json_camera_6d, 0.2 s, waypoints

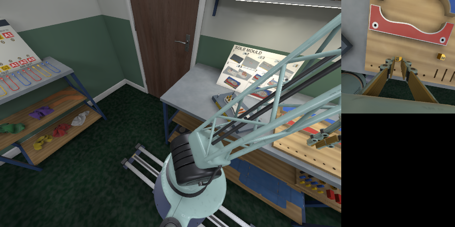R 715 143 555, 0 63 78, 86 39 -32, 23. Base. Camera 595, 0 -63 -77
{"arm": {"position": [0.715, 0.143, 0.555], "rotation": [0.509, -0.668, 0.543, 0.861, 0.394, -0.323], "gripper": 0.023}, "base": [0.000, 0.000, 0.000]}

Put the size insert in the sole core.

{"arm": {"position": [0.714, 0.144, 0.552], "rotation": [0.503, -0.760, 0.412, 0.861, 0.396, -0.320], "gripper": 0.000}, "base": [0.000, 0.000, 0.000]}
